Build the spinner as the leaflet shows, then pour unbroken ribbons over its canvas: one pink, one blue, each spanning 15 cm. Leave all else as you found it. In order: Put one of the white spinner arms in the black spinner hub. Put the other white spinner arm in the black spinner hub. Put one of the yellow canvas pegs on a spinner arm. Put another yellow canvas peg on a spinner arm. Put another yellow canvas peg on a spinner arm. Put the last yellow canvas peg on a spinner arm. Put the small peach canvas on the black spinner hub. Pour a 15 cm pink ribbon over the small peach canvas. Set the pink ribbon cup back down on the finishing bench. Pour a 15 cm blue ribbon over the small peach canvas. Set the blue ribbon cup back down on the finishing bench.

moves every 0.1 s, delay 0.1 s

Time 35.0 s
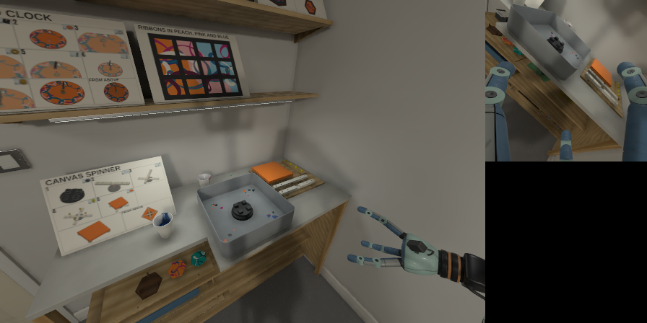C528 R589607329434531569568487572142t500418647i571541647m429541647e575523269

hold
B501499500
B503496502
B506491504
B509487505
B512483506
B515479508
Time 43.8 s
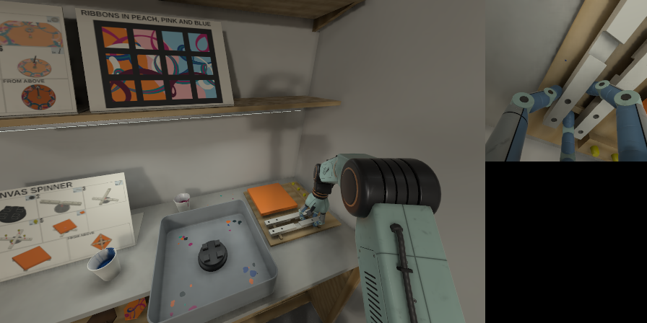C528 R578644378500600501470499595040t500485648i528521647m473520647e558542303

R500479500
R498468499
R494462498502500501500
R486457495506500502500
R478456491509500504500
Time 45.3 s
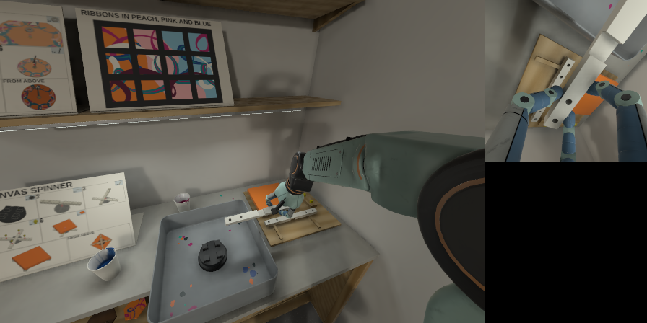C528 R529610360487592537472461588040t500486648i528522648m472522647e544517258

R450502483493499500500
R451504484491499499500
R453512485489499498500
R455520486488499498500
R462527488487500497500
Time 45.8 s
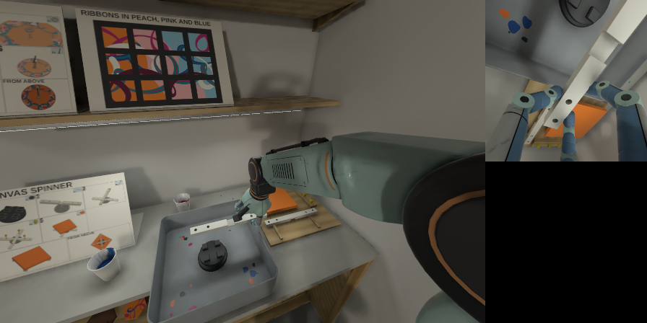C528 R505613351489596524470474592040t500486648i528522648m472522647e541518263

R470531490488500497500
R479531493491499498500
R487527496494499499500
R494524498
R498520499
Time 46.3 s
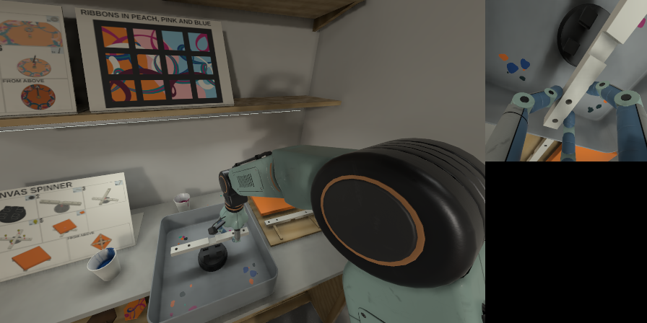C528 R490628346495600506469493595040t500486648i528522648m472522647e532525276

R500512499
hold
hold
hold
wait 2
R500498500
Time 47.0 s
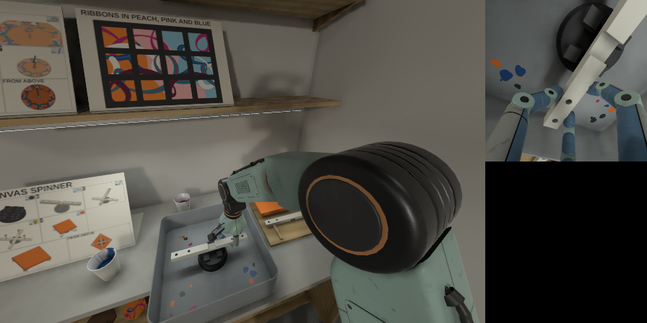C528 R489634346495600505469493595040t500486648i528522648m472522647e531526279

hold
hold
hold
R500504501501500500500
R500509501503500500500
R500511500
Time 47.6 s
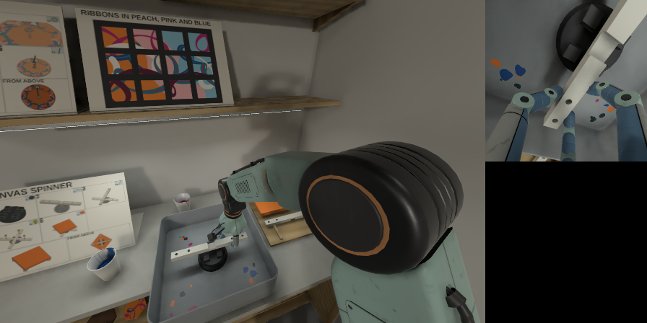C528 R489634346495600506469493595040t500486648i528522648m472522647e531526279

R500511499
R500510500
R500509500
R500505500
hold
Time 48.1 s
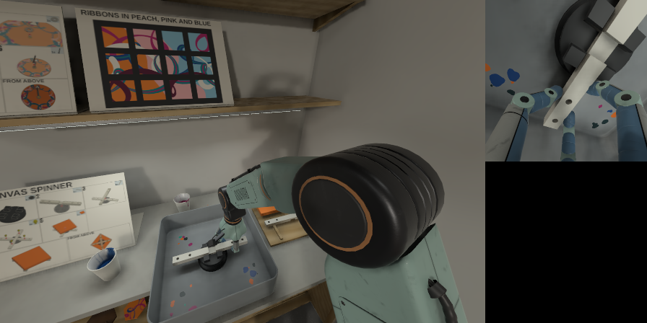C528 R489641346495600508469491595040t500486648i528522648m472522647e529528281

hold
R500501500t500503499i500497500m500497500
R500501501t500499500i500499500m501500500
R500500502t500498500i502501500m498501500
Rt500496500i504502500m496502500
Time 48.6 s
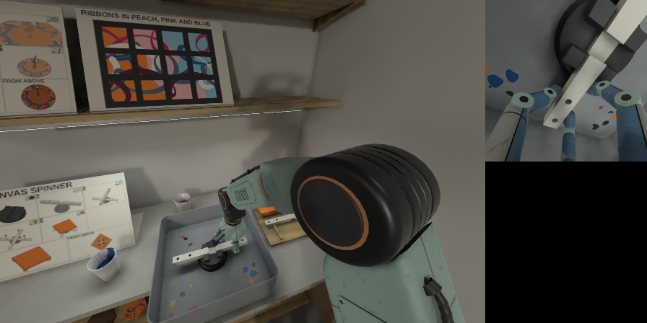C528 R489641347495600508469491595042t500484648i528522648m473523647e529528281

R500500501t500486499i509504500m490503500
R500498501t500481498i507500499m490501499
R501489502501500500500t500487498i501497499m496498499
R504478502502500500500t500496499i497495499m502495500
R512469506506500502500i495495500m506494500
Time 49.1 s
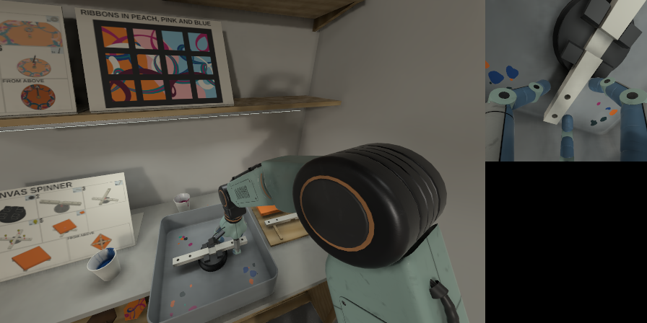C528 R490637347495599509469490594062t500467646i535522647m464523646e530527280

R522466511510500504500i494495500m508494500
R531467514512500504500
R537471517513500503500
R541482520512501502500
R544491522511501501500
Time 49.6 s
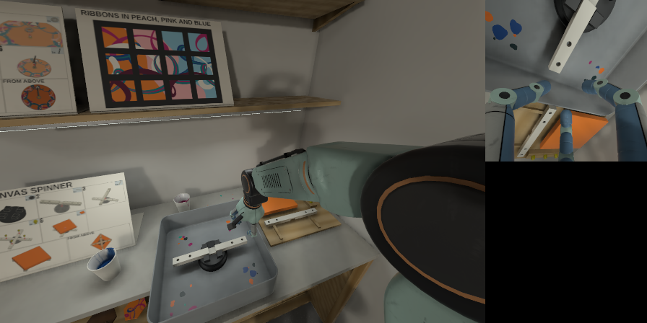C528 R505621355488595529470469590049t500468646i528517647m472517646e539520267

R546496524509501499500
R547497524507501498500
R547499524504501497500
R547501524500502496500
R546503525496502495500
